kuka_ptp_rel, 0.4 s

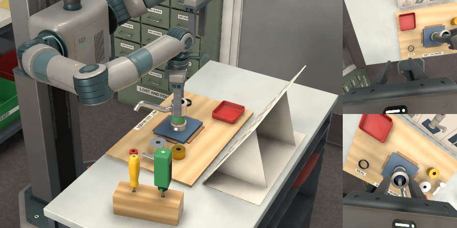R joints 104 28 -89 107 -77 93 -123, 553 -82 97, 2 1 -100, 39 -92 0, 53. L joints 119 36 -83 108 -59 105 -102, 486 160 253, 0 0 -100, 1 -100 0, 63. Torso joints 595. Camera 1344 -1508 1150, -42 72 -55, 86 51 1

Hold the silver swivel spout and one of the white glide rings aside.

R: PTP_REL {A1 3.20, A2 -0.42, A3 0.95, A4 -2.02, A5 3.29, A6 1.93, A7 -1.04}
R: GRIP(43.4)
L: PTP_REL {A1 -0.05, A2 0.01, A3 -0.03, A4 0.05, A5 -0.05, A6 -0.05, A7 0.01}
